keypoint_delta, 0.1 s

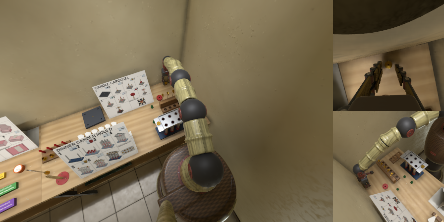R 0 998 905, -4 99 14, 97 0 26, 41. Base. Camera 1850, 0 87 50, 100 0 0

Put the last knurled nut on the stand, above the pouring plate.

R500513503523499505477499493
